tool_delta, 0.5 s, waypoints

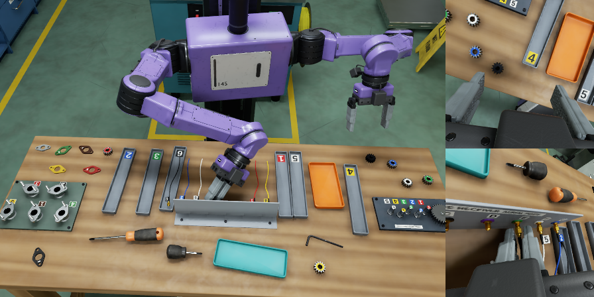R -33 910 548, -54 57 -62, -75 -66 3, 12. L 419 795 729, 4 93 -37, -99 0 -12, 94. Base. Camera 950, 0 78 63, 100 0 0

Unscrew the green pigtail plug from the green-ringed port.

R500499500497501496507 L500501500 B500500500
